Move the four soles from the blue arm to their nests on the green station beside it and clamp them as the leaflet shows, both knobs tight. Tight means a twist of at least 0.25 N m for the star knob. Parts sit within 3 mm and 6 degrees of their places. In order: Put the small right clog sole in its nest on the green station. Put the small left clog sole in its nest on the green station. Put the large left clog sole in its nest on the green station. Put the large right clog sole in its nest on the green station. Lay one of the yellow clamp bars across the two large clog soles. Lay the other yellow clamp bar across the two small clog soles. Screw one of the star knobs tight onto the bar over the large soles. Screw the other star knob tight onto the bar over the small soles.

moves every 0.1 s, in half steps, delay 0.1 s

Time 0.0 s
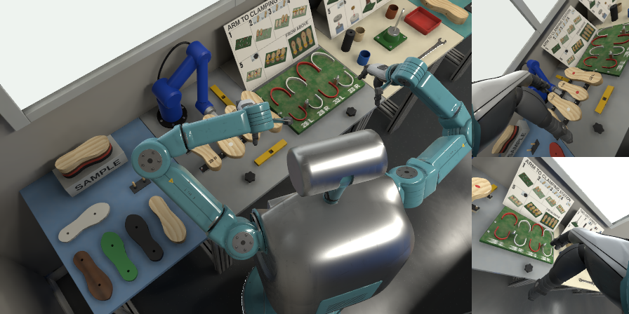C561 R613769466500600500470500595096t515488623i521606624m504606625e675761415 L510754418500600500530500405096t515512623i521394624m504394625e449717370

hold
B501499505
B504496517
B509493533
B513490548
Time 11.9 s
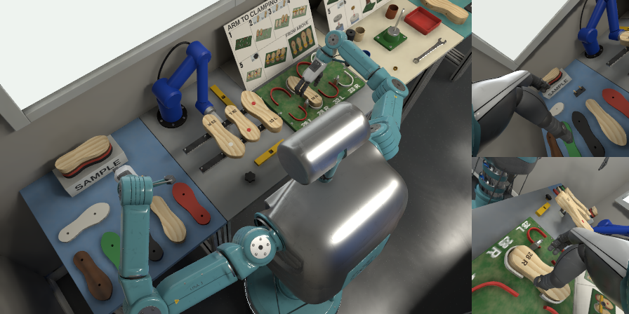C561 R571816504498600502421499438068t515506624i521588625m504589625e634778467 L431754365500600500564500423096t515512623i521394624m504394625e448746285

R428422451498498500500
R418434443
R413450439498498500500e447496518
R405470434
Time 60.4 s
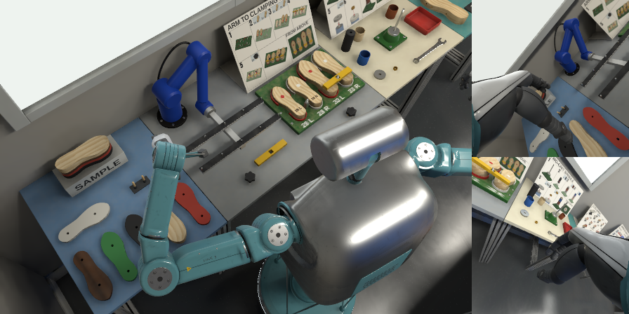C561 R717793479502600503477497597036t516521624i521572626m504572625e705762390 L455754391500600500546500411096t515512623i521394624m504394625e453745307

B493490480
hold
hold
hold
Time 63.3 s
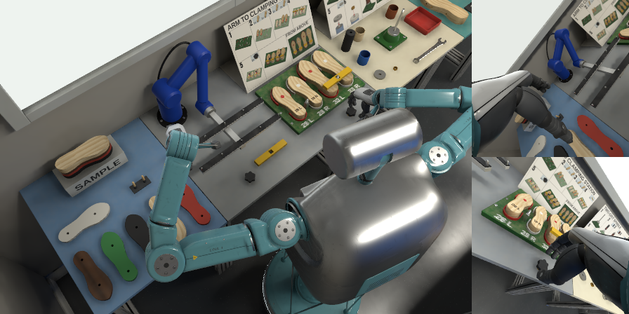C561 R611810472500600504453497588041t515519624i521575626m504575625e695751438 L461754397500600500542500409096t515512623i521394624m504394625e457745315

R397520423500488502500
R399520419500488502500e376508569
R399520419500488502500e362510559
R397520423500490500500e351518546
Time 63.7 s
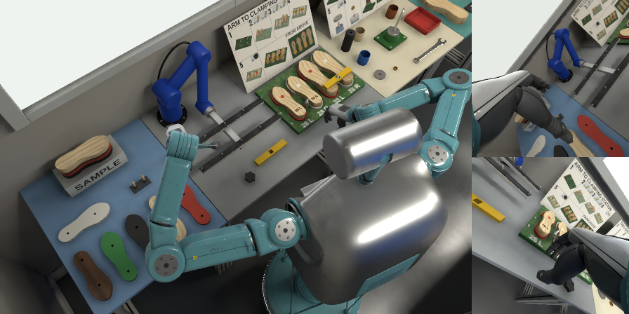C561 R588814457499600503446497584041t515519624i521575626m504575625e671752455 L461754397500600500542500409096t515512623i521394624m504394625e457745315

R394520426500490500500e349522530
R389520436500490502500e355524512
R386520447500490502500e365524497
R388518460498490502500e383522485
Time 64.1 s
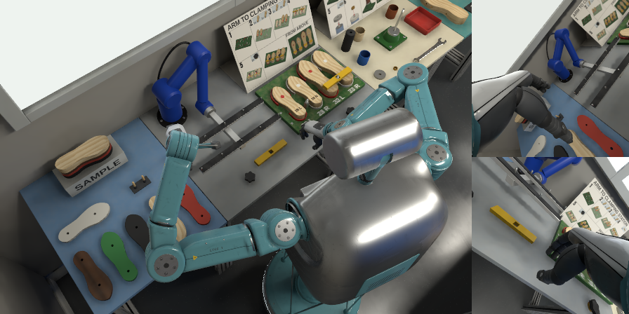C561 R565819442499600503440496580041t515519624i521575626m504575625e639756463 L461754397500600500542500409096t515512623i521394624m504394625e457745315

R399516471e404518480
R420512482500494502500e428516479
R441510489e450510484
R465506494
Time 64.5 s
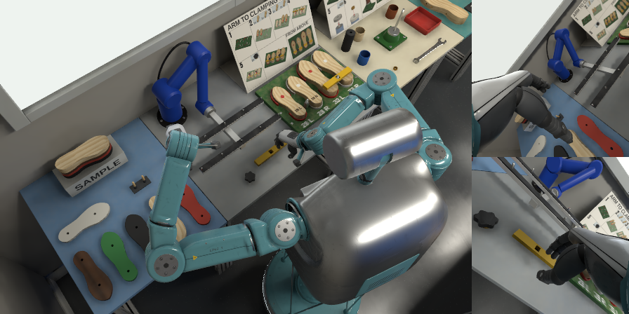C561 R544822436498600503436497577041t515519624i521575626m504575625e618760459 L461754397500600500542500409096t515512623i521394624m504394625e457745315

R482502498
hold
hold
hold
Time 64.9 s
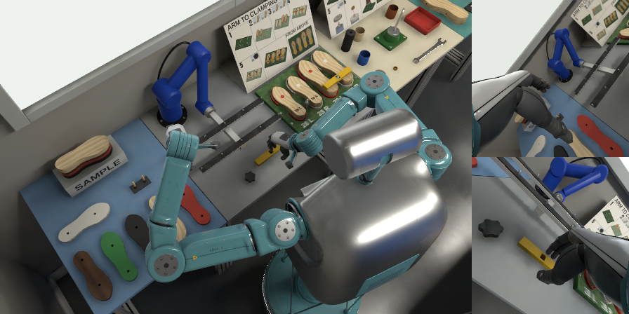C561 R539823435498600503435497576041t515519624i521575626m504575625e613761458 L461754397500600500542500409096t515512623i521394624m504394625e457746315

R493502507t500502500i500498500m500499500
R484506516t500508499i500495499m500497499
R475508523500498500500t500503500i500498500m500499500
R473512525t500499500m500499500
